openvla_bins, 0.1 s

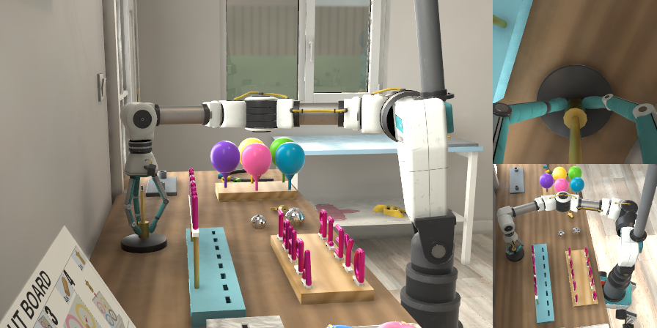R -268 169 1503, 1 98 18, -100 0 3, 24, tips 0 -18 200, 16 8 200, -17 10 200. Base. Camera 493, 0 -98 -19

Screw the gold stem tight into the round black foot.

128 128 128 128 171 136 11 128 133 126 123 125 126 134 125 125 128 128 128
